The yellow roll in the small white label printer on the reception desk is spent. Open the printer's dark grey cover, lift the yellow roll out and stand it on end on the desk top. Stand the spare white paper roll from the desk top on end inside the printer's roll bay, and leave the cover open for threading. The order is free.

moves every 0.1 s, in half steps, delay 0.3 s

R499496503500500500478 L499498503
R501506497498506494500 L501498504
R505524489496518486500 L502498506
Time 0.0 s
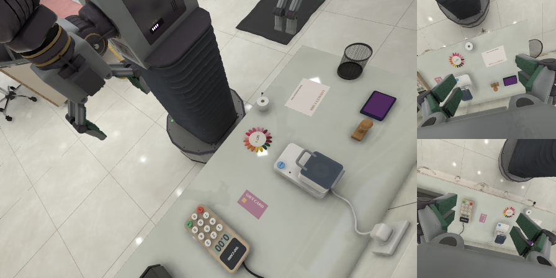C560 R433573312501600500565500576112e336534335 L531592376500600500566500575112e536549476

R507542478494528480500 L501496509
R511554469494536473500 L503496512
R515560468497542466500 L507496514
R518560473501546461500 L508496516
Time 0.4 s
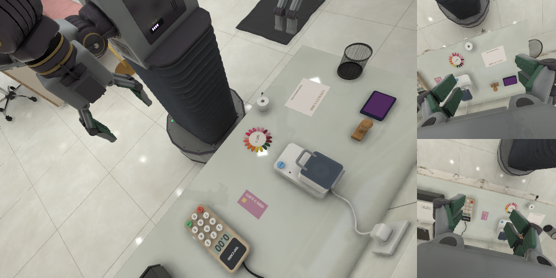C560 R434578309509600497574495567090e332539334 L531593376500600500566500575112e536549476

R522556478505542463500 L509496518
R522546486508536468500 L510496519
R521540488509532470500 L510496519
R523538495515532471500 L510496519
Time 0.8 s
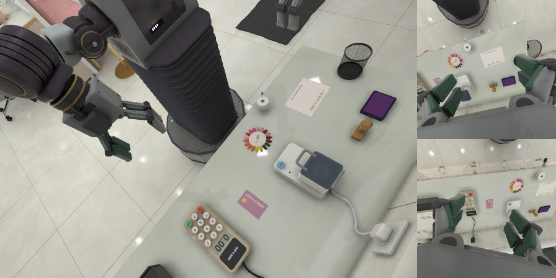C560 R438592302533594491587473540090e323559330 L533592379500600500566500575112e537550479

R528538498519532471500 L510496519
R533538502522532471500e505596497 L512496521
R540540507526536471500e502566503 L514494524
R547538512532536472500 L515494531
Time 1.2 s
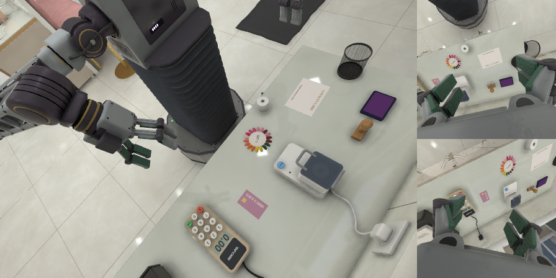C560 R444601300551585491585450514090e321585327 L536592383500600500566500575112e538550483

R551532519532530476500 L517496532
R548524519527524482500e503470493 L516494528
R533514514518518488500e507474493 L512494521
R519508511513510494500e512496492 L508496516
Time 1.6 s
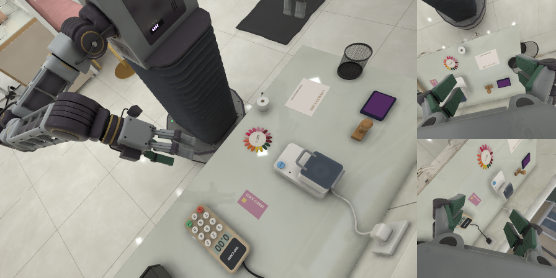C560 R454610301566575494573435479090e322594327 L539591388500600500566500575112e539551488

R514508510509508496500 L505498516
R518506510509508496500 L505496516
R529512515512510497500 L508496516
R542514520512514497500 L511496517
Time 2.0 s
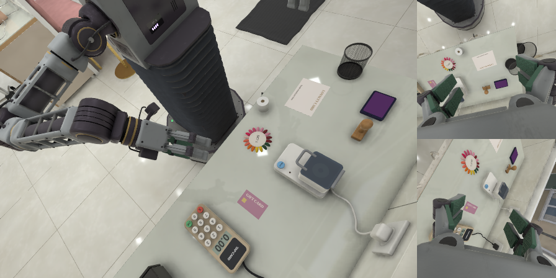C560 R461613304570572496566434464090e324592326 L541591392500600500566500575112e539552491

R551518524513516498500 L510496519
R563522526513516501500 L510496522
R574526528511518505500 L512496521
R582530530504520507500 L512496521
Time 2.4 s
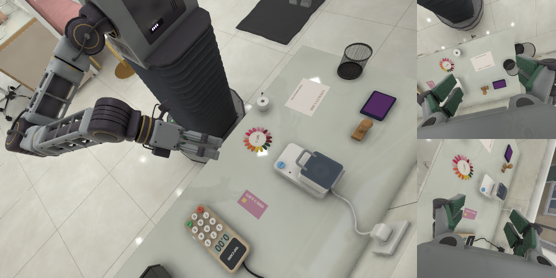C560 R469617307570571497561437451090e333606323 L543591395500600500566500575112e540552494

R589536530497520509500 L511496524
R593540528489518512500 L511496524e498498516
R590540524480516513500 L510496519
R583538520473516513500 L508496516
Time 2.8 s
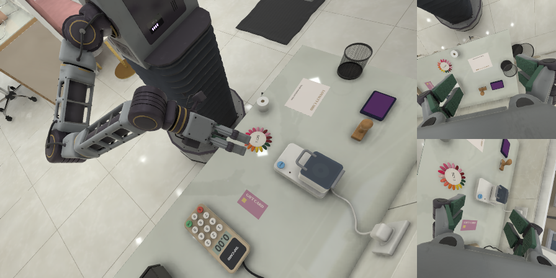C560 R487625312566575490556443440090e356620320 L546590399500600500566500575112e540553498

R578538516470514513500 L505496516
R567536511469512511500 L503496512
R552528506472510509500 L501496509
R533518502482506505500 L499496506
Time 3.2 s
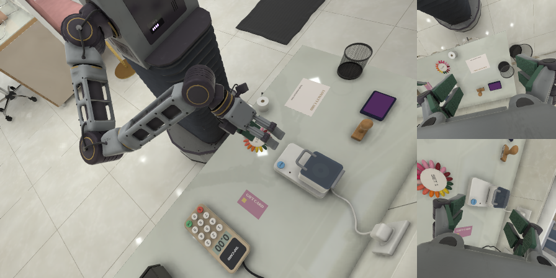C560 R507634317555578470556439444090e382625321 L548590403500600500566500575112e540553502

R512508499491502501500
hold
hold
R497498499
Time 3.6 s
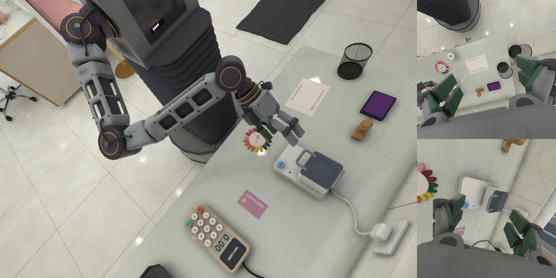C560 R516639318550575456556433451090e392625324 L549590404500600500566500575112e540553503

hold
hold
R498498501
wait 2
R496496501 L496494501
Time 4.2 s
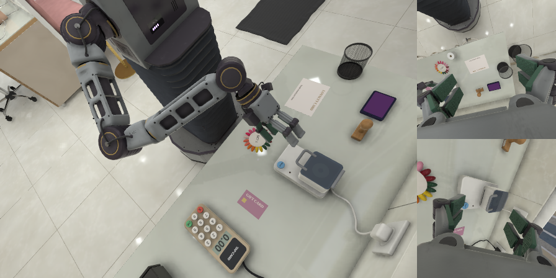C560 R516639318550574456556433451090e392625324 L549590404500600500566500575112e540553503

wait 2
R497496502 L497496502
hold
R501500497500500500460
R513512487500500500460
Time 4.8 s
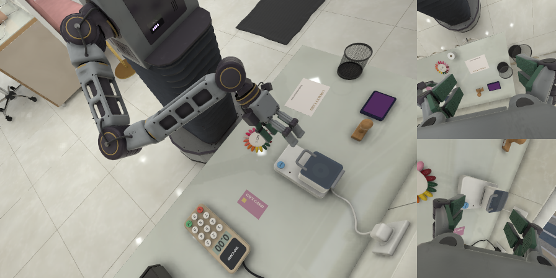C560 R515639318550574456556433451090e392625323 L549590404500600500566500575112e539553502

R523522477500500500460
R527528472498500501460
R527528472497498499460
R522528476499498498500
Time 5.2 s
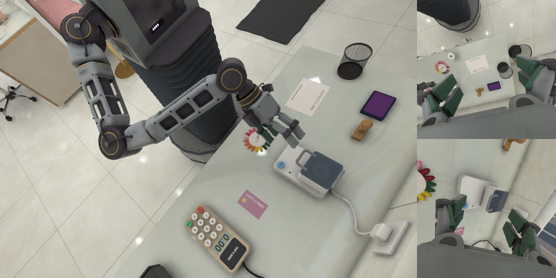C560 R517641316550575456556433451071e394626324 L548590404500600500566500575112e539553503

R518524481
R516522485
R511516488
R506508494
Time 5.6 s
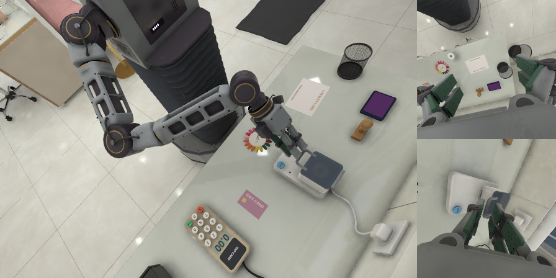C560 R523648310550575456556433451021e397626325 L549590404500600500566500575112e539553503

R500500500
hold
hold
R504474495501500502500e517496503
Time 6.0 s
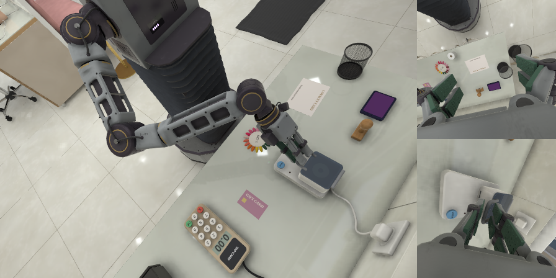C560 R526652308550574456556433452021e398627326 L548590404500600500566500575112e539553503

R509452489505500504500
R516440485505500504500
R519438482503500505500
R526440478504500507500
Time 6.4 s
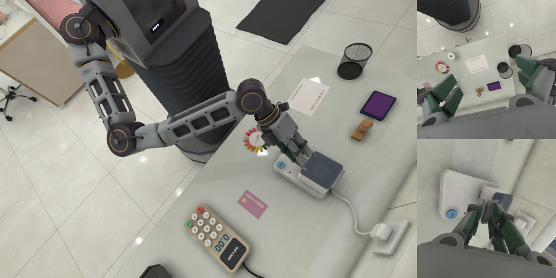C560 R527648307550575457557434451021e400625326 L548590404500600500566500575112e539553503

R530444473506500506500
R532450469506500506500
R536456467504500507500
R541466464504500507500
